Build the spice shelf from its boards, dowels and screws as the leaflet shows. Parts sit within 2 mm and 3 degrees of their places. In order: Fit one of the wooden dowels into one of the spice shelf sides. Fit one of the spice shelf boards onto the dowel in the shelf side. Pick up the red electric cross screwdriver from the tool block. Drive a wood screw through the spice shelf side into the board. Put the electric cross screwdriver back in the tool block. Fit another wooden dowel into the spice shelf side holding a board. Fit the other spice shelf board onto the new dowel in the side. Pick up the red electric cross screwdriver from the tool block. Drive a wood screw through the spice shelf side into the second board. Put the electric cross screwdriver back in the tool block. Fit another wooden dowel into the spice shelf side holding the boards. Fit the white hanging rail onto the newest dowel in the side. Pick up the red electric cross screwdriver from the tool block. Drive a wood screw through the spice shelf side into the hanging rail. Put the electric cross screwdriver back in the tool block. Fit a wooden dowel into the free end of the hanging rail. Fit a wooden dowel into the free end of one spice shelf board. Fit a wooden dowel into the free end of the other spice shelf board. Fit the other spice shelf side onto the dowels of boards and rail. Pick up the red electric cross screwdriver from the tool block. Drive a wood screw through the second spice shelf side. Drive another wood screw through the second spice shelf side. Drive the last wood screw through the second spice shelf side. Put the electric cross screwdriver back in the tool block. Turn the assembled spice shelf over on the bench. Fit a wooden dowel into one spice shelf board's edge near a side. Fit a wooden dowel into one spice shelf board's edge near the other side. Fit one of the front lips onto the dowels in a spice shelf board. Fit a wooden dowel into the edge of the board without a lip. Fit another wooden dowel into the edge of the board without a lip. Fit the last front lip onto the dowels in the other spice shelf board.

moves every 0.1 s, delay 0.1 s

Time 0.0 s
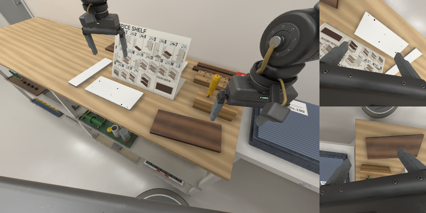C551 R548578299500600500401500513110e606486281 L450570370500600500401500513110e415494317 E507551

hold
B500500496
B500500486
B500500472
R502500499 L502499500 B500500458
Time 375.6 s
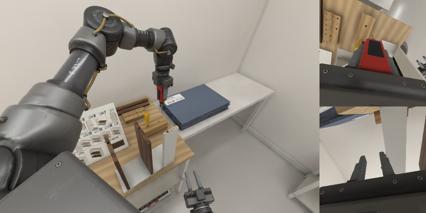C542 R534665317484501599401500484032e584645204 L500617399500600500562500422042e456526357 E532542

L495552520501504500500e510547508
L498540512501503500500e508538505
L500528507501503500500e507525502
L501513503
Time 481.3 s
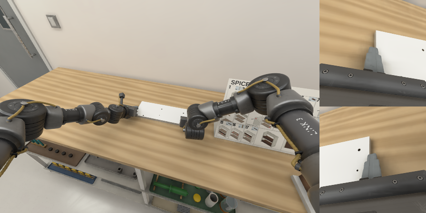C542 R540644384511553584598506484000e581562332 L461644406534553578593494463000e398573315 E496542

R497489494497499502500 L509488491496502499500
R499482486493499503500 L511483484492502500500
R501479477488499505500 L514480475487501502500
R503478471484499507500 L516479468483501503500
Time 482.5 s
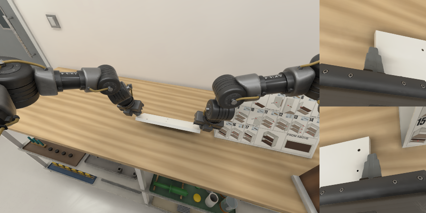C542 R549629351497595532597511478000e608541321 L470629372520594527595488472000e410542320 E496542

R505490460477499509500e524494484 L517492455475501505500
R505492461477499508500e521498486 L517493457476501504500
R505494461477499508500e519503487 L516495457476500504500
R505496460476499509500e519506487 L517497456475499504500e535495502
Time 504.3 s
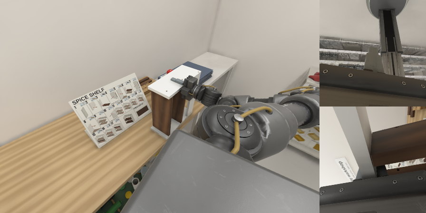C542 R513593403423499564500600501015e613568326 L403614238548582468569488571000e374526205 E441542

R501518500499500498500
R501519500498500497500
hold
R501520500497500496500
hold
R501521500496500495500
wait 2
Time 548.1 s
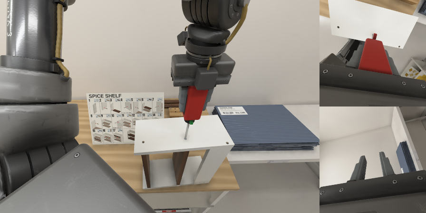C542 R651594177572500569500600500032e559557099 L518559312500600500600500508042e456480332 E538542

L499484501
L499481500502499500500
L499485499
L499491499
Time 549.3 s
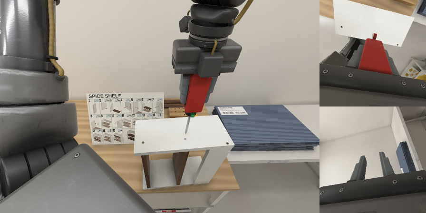C542 R651594177572500569500600500032e559557098 L518552312500600501600500507042e455478328 E538542

hold
L499500500 B498500495
B495500485
B492500473
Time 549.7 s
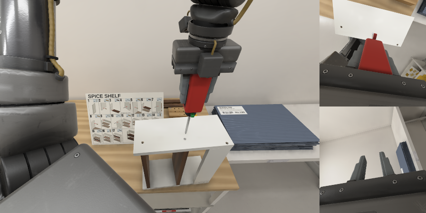C542 R651594177572500569500600500032e560557098 L517552312500600501600500507042e454478327 E538542

R499500497 L500498497 B489500463
R499500496 B486501454
B483501445
B481501438
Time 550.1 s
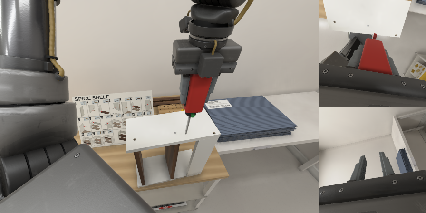C542 R651594176572500569500600500032e562557100 L518552312499600501600500507042e453478327 E538542

L499499499 B479501432
R499500499 B478502426
B477502423
R499500499 B475502421
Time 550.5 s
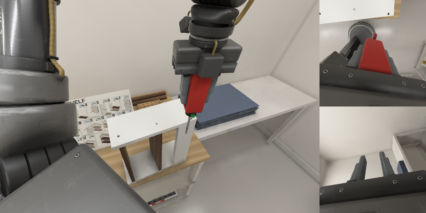C542 R651594176572500569500600500032e559557098 L518552312499600501600500507042e455478327 E538542

B475502420
B476502422
B476502423
B477502427
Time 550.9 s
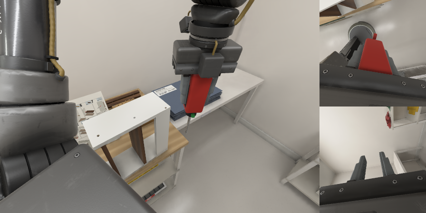C542 R651594176572500569500600500032e563557102 L518552312499600501600500507042e452478328 E538542

B478502432
B481501439
B484501448
R500500502 B486501455
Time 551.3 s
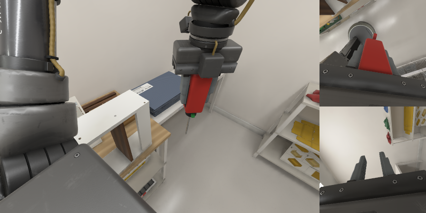C542 R651594176572500569500600500032e562557101 L518552312499600501600500507042e453478328 E538542

B488501464
B492501474
R500499502 L499500501 B495501485
R501500503 B500500495
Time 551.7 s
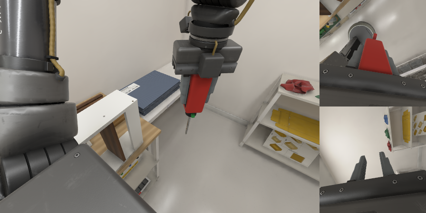C542 R651594177572500569500600500032e559557099 L518552312500600501600500507042e455478328 E538542

B511500500
B527500500
L503500505 B541500499
B550500499
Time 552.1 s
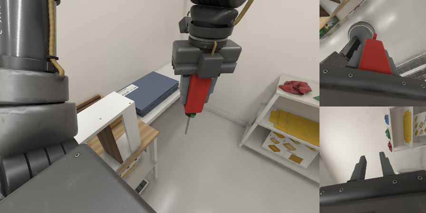C542 R651594177572500569500600500032e560557100 L518552312500600501600500507042e456478329 E538542

B554500500
B551500500
B543500500
B529500500
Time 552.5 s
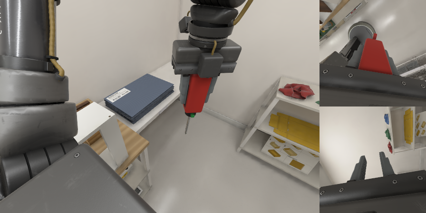C542 R650595177572501569500600499032e557557095 L517553312499600500600501507042e452478324 E538542

R496498495 B514500501
B505500506
B505500516
B509501529
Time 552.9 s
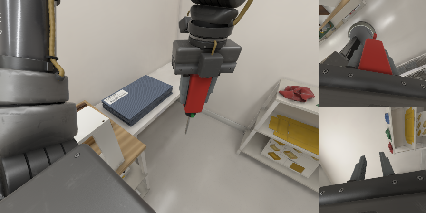C542 R651594177572500569500600500032e558557098 L518552312499600501600500507042e455478328 E538542

R502500504 L501501504 B514501541
R503501507 B518501550
B522501558
R500500502 L499499501 B524502565
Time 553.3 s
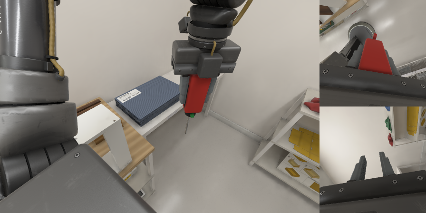C542 R651595177572500569500600500032e559557098 L517553312499600501600501507042e454478327 E538542

B525502571
L497498499 B527502573
B528502574
B528502576
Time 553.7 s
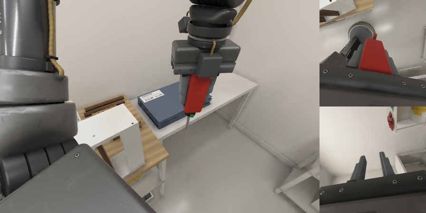C542 R651594177572500569500600500032e560557099 L517552312500600501600500507042e454478328 E538542

B527502574
B525502570
B523502563
B520502556
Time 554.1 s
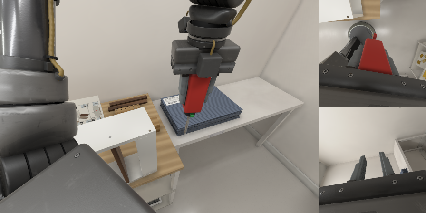C542 R651595177572500569500600499032e555557095 L517552312499600501600501507042e455478327 E538542

B517501546
R499500498 B513501536
L501499498 B509501526
B505501515
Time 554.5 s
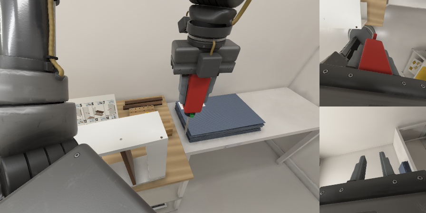C542 R651594177572500569500600499032e559557098 L517552312499600501600500507042e454478327 E538542

R498499496
L499498498
hold
hold
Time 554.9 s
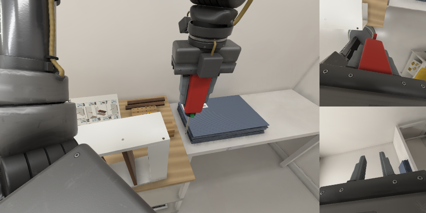C542 R651594177572500569500600500032e559557098 L518552312500600501600500507042e455478328 E538542

hold
L498503509500498500500 B500500500
L494508518500495500500
L488514533500491500500
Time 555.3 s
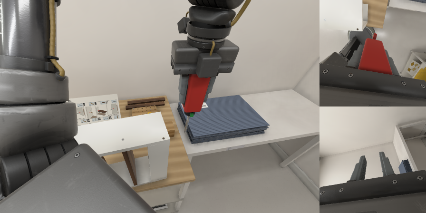C542 R651594177572500569500600500032e559557098 L517554315499600501599500510042e453479330 E538542

L485519544500488500500
L483520550500487499500e482516519
L484519550500487499500e482510511
L484518550501487500500e484509509
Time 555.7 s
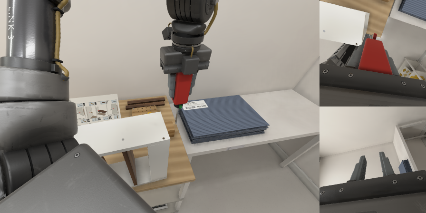C542 R651594177572500569500600500032e559557098 L511562334500600500596500527042e447485337 E538542

L483518550501486500500e487513512
L483519551501486500500e488517516
L484520552501486500500e490518517
L483522553501486500500e493518516
